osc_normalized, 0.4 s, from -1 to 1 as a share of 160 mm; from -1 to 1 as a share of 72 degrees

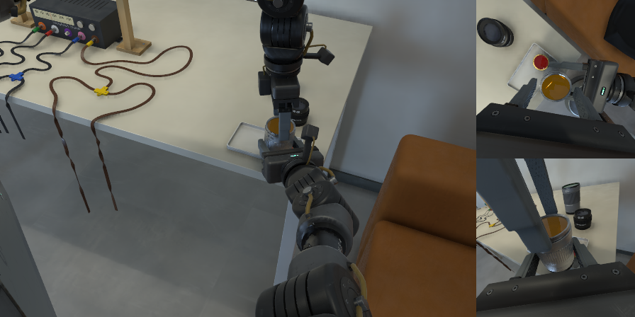R 626 253 64, 36 88 -30, 92 -38 0, 61. L 626 252 125, 4 -7 -100, -51 -86 4, 71. Camera 163 -241 686, 42 57 -71, 83 -56 3

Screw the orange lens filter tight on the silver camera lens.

[0.001, -0.001, 0.000, 0.000, 0.000, 0.000, 0.01, 0.000, 0.000, 0.002, 0.021, 0.030, 0.650, -0.30]
